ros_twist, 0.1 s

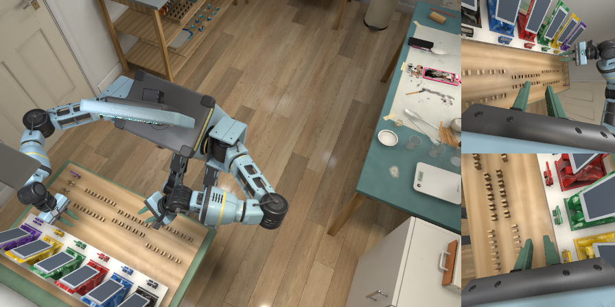R 560 -199 110, 0 42 -91, 100 1 0, 22. L 442 110 247, 33 -64 -69, -29 -77 57, 30. Base. Camera 689 594 1417, -46 -24 -86, -44 90 -1

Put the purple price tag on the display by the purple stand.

right_twist: {linear: {x: -0.165, y: -0.160, z: 0.010}, angular: {x: 0.00, y: 0.00, z: 0.00}}
right_gripper: {position: 0.022}
left_twist: {linear: {x: 0.000, y: 0.000, z: 0.000}, angular: {x: 0.00, y: 0.00, z: 0.00}}
left_gripper: {position: 0.030}
cmd_vel: {linear: {x: 0.000, y: 0.000}, angular: {z: 0.00}}
